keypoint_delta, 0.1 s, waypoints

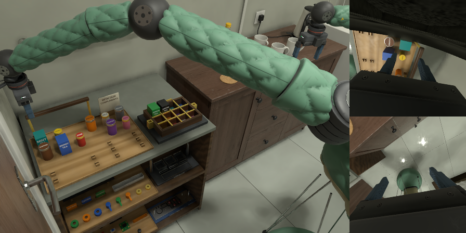R 625 591 1139, 0 100 0, 97 0 26, 110. L -530 659 795, -5 100 8, -54 -10 83, 57. Base. Camera 1609, 2 65 76, 100 -3 0

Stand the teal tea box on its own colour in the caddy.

R501500500500501501500501501 L502556500498500500500501501 B500500501
